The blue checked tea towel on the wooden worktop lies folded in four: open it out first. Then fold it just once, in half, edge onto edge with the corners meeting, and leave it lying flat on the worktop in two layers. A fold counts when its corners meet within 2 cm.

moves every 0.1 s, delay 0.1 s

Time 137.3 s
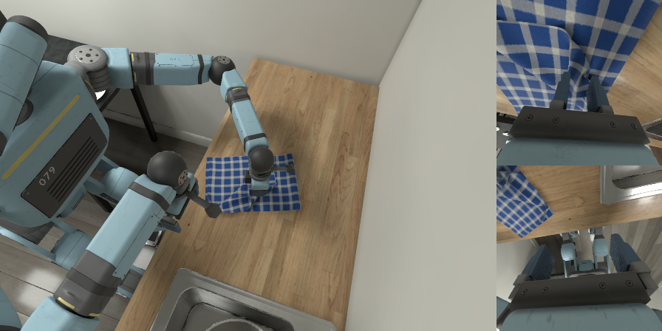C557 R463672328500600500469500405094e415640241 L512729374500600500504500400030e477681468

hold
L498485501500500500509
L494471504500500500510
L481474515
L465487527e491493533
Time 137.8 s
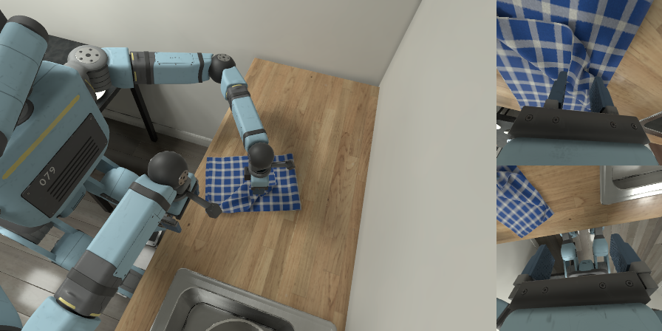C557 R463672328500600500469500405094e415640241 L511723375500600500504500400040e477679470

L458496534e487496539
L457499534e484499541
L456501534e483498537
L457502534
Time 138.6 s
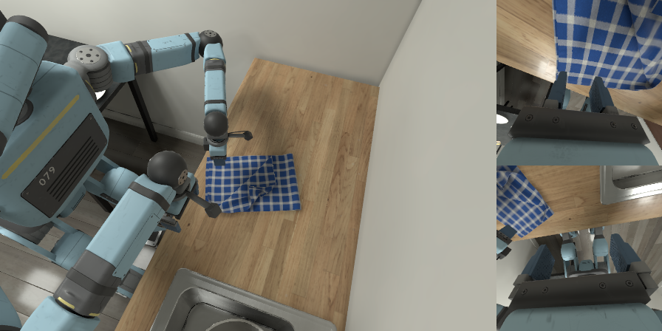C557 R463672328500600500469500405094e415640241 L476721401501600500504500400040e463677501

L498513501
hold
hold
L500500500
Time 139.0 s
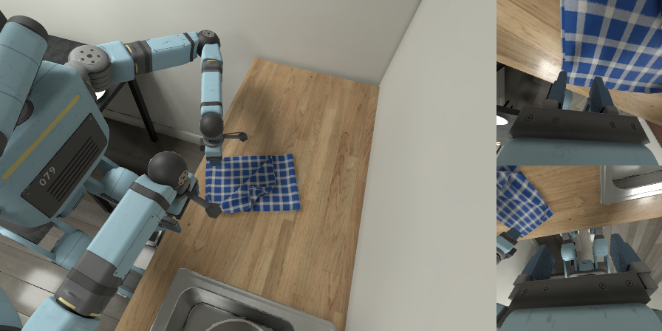C557 R463672328500600500469500405094e415640241 L474726403500600500504500400040e461679502

L500502500
L500509499
L499516498
L499516498
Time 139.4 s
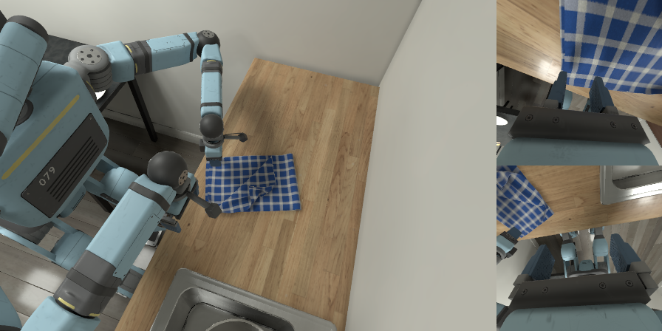C557 R463672328500600500469500405094e415640241 L474728403500600500504500400040e461679502

L499514498
L499511499
L500508500
L500504500
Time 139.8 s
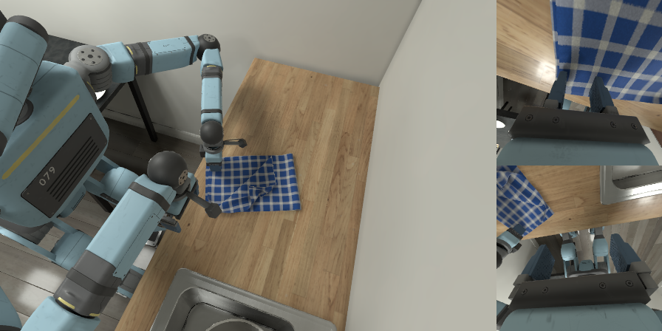C557 R463672328500600500469500405094e415640241 L473734402500600500504500400040e461682501

L500502500
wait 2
L500501500
L500500500500500500490
L500500498
L500501495500500500490
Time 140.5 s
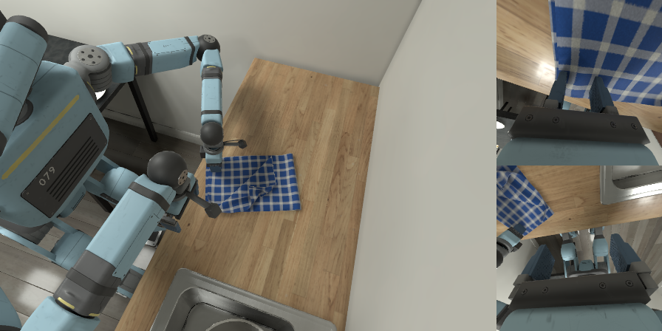C557 R463672328500600500469500405094e415640241 L473735402500600500504500400040e461683501

L500501493500500500490
L500501493500500500490
L500501494500500500490e504499494
L501501494500500500490e504499494
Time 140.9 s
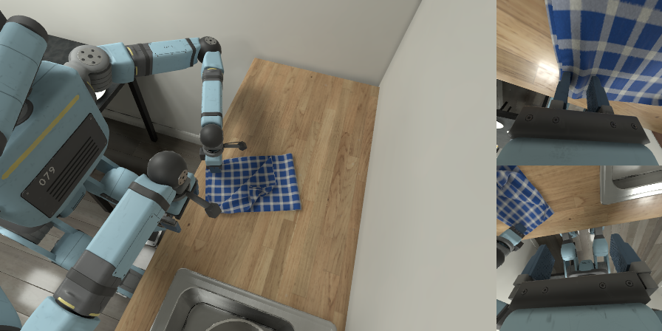C557 R463672328500600500469500405094e415640241 L473735399500600500504500400025e462683499

L501501494500500500490e504499494
L500500494500500500493
L500500496500500500495
L500498497
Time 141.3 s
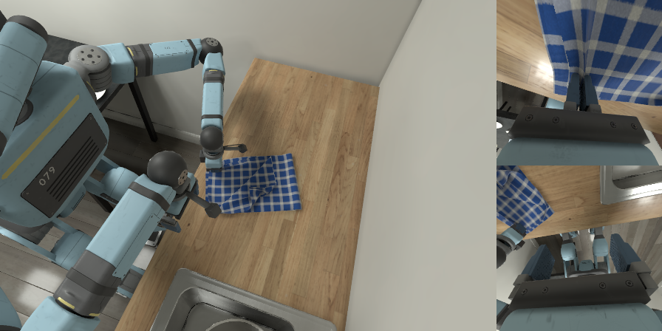C557 R463672328500600500469500405094e415640241 L474735397500600500504500400006e464683496

L500487494
L500476489
L500474488
L500478490
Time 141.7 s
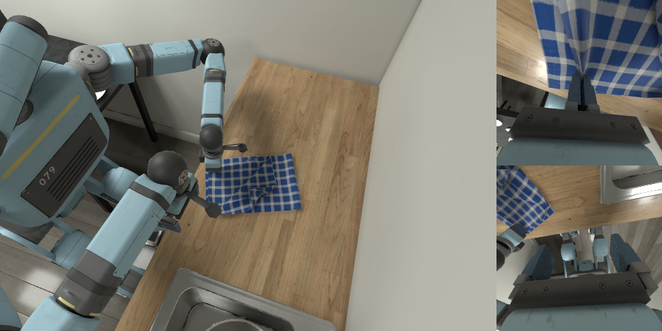C557 R463672328500600500469500405094e415640241 L474729394500600500504500400003e466682494

L501488495
L501496499
hold
hold
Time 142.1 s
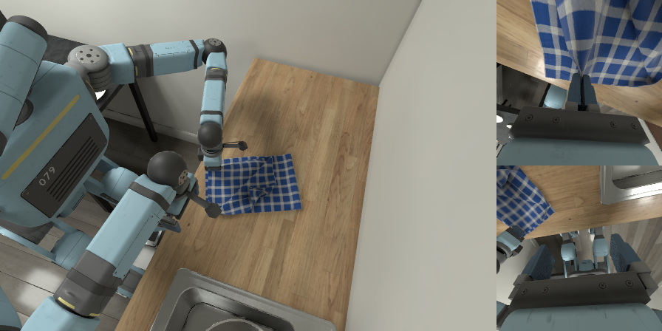C557 R463672328500600500469500405094e415640241 L474723392500600500504500400003e468680491

hold
hold
R500506491500502500495 L504491488
R501512482500503500489 L510481475
R501517473500504500500 L514474465
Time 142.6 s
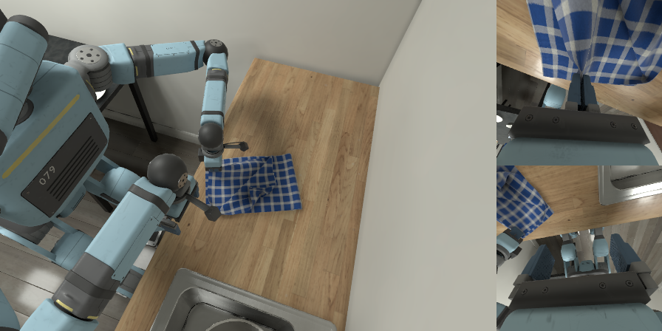C557 R463674326500600500467500405094e415641240 L475720388500600500504500400003e469679489

R501520470500505500490 L516472460
R501521469500506500500 L517474457e517488457
R501522467500506500492 L519479454500499500500e515489454
R501522466500506500500 L519488451500496500500e512494452
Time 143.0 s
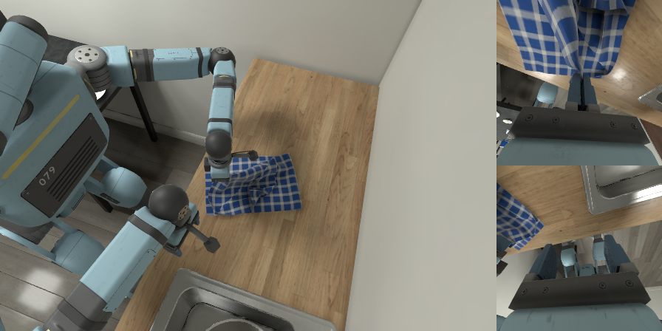C557 R464683313500600500460500408068e408646232 L483709371500600500504500400003e477675473

R501523466500506500493 L520497449500492500500e509497450
R501523466500506500500 L521504450500491499500e506499451
R501522466500506500493 L520510451499491499500e503501451
R501522467500506500500 L518517454499491500500
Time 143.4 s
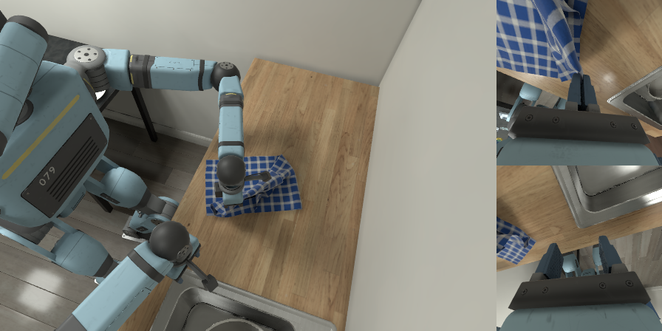C557 R464693298500600500452500412054e400652223 L492708349500600501515501401003e482673450

R501522467500506500493 L517522458499492500500
R501522468500506500500 L515528464
R502519470499506500495 L513531468500499499500
R501517473499505500500 L512534473
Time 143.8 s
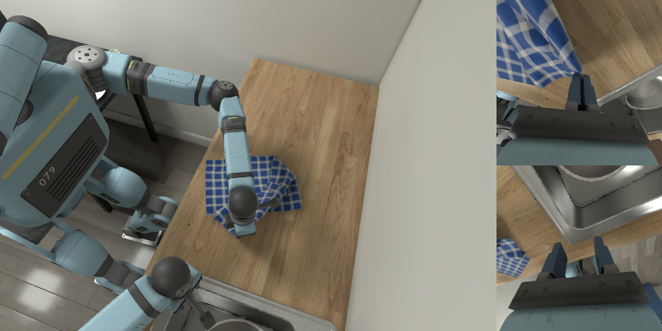C557 R465702283500600500444500417042e392657217 L500718331499600500524501403003e481677432

R500515477500504500500e488504493 L510535477
R501512483500503500500e491501495 L508529483
R501508488500502500500 L505521488499500499527
R500504494 L503512494
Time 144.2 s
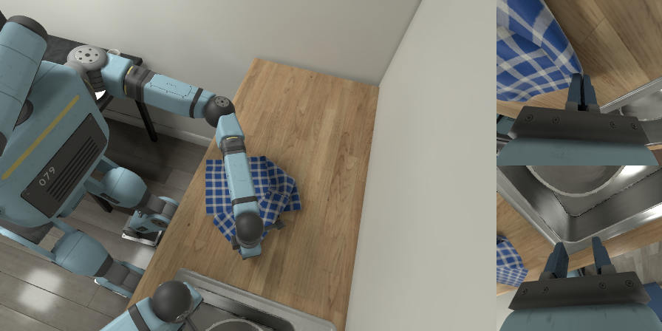C557 R466709274500600500439500420042e387659214 L504731322499600501524501403003e479682420

R500500498500501500497
R500500500500501500497
hold
hold
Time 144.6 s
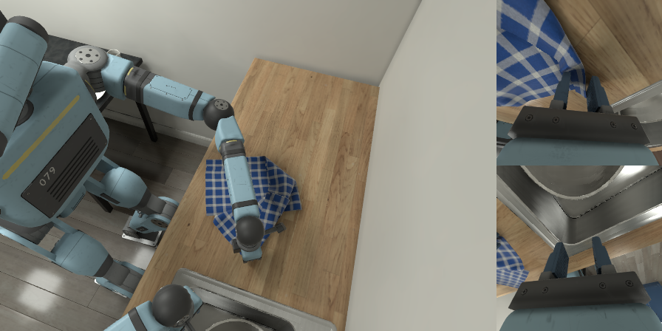C557 R466709273500600500438500421039e386660213 L504733321500600500524500403030e478684418

hold
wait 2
L500485500500495500505e502490500
L499470501500491500510e504484502
L497464509500487500500e506484510
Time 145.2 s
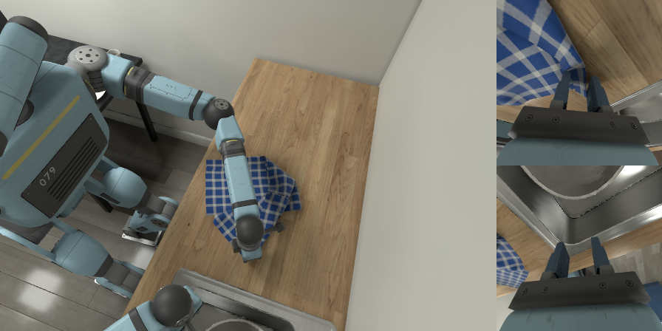C557 R466709273500600500438500421039e386659213 L504731321500600500527500404030e478682418

L493468518500484500500
L490479530500482500500
L487492539500482501500
L485499544500482501500
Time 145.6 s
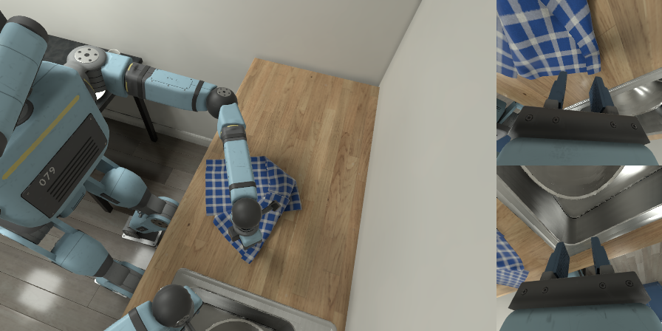C557 R466709273500600500438500421039e386660213 L501717329501600500548499412040e481678427

R501500502 L484502546501482500500e502504546
R510501510 L484502547501482500500
R520503520 L484502547500482501500
R530505529 L484503547500482501500
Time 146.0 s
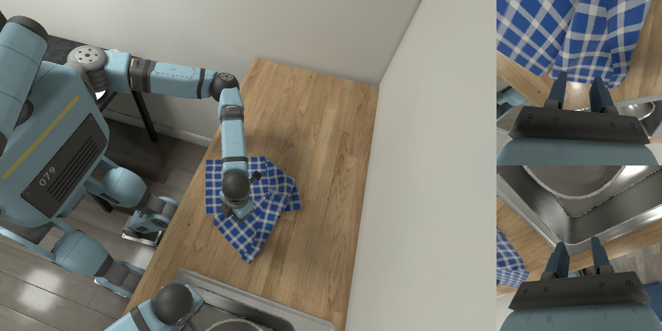C557 R468709275500600500438500421039e388660215 L494717348501600500570500429040e481680447

R536506534 L484503547500482501500
R538506536 L483502547500482501500
R538506537500501499500 L483502547501482500500e488500547
R538506537 L484502547501482500500e486498546
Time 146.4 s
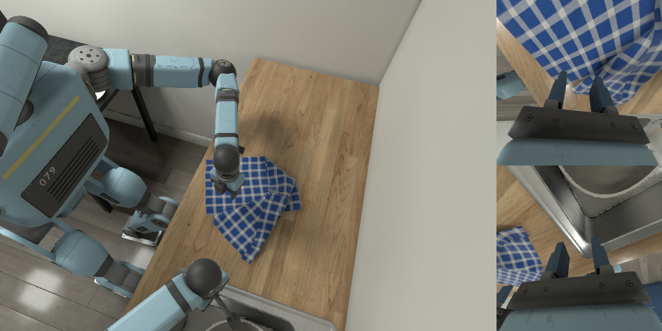C557 R482712289499600500438500421039e404661227 L486718368500600499587500450040e477683468

R538506537 L484502547500482501500e483499547
R538506537 L484503546500482501500e481499546
R536506535500501499500 L485503543501482501500
R525506524 L489503530501487500500
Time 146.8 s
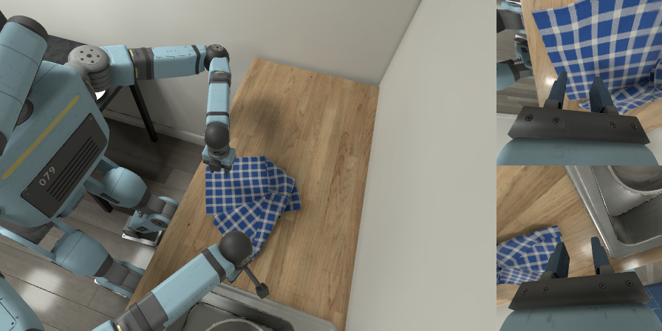C557 R498714306499600500438500422039e420663244 L479718388500600499597500476040e469682488

R515506513 L494504515500493500500
R510506508 L496505508500495500500
R510506508 L497505508500495501500e493507507
R509506509 L497504507500495500500e489530503
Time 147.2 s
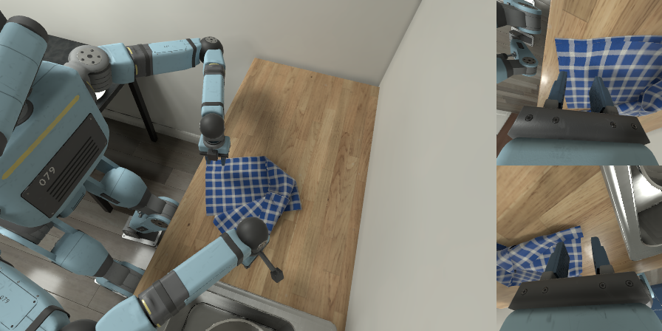C557 R506717314500600500437500422039e426665254 L475720398500600500600499491040e464682497

R508507508 L497506507500495500500e482555499
R505513505 L498513506500493500500e476568491
R502517502 L500517504501492500500e476562488
R501512500 L500512501501495500500e485536491
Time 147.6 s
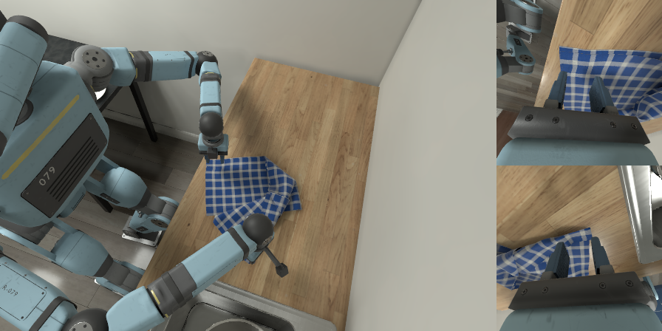C557 R509721317500600500437500422039e428667259 L474723401500600499600500499040e457702496

R500503499500500500500
hold
R500499500 L500500500
R501502501500501500500 L501503500
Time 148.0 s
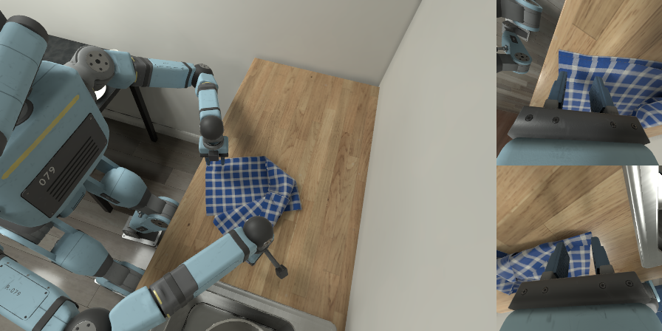C557 R509724317500600500437500422039e428668259 L474726401500600500600500504040e453711494

R501512502500505500500 L501510501
R500521502500509500500 L501516501
R500522502500509500500 L501517501
R501519502500507500500 L501514501
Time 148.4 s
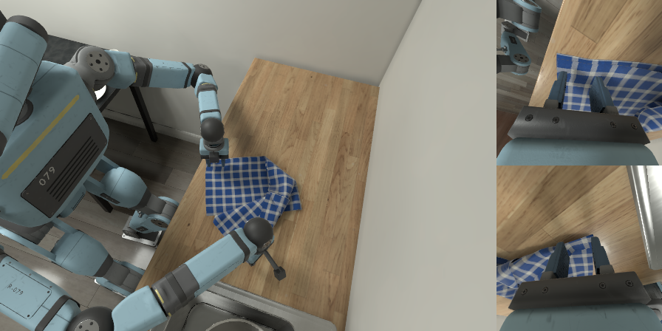C557 R510728318500600500431500427039e429671260 L474730401500600500600500504040e452712495

R501514501 L500510500
R500510500 L500508500
hold
R500501500
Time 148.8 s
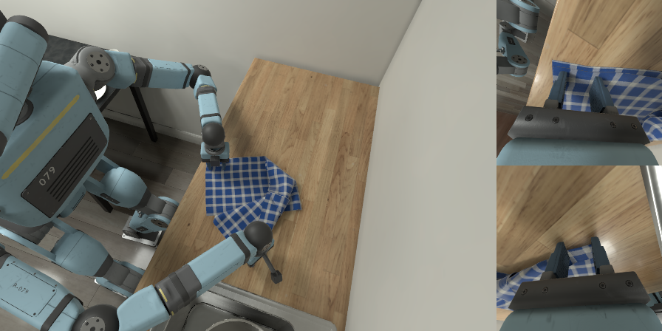C557 R510735318500600500427500432039e429674261 L474735401500600500600500504040e450713495

hold
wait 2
R502501502500500500490
R504501503 L501501500500500500490
R503501503 L503501500
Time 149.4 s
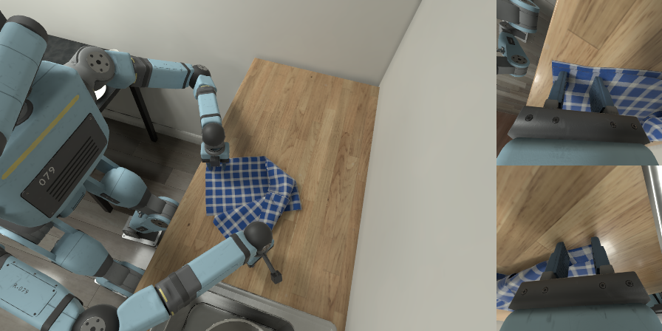C557 R510735319500600500427500432033e429674262 L474735401500600500600500504040e450713496

R502501502500500500490 L505501500500500500490
R502501502 L506501500500500500490
R504501503500500500490 L507501500500500500490
R505501504 L507501500500500500490
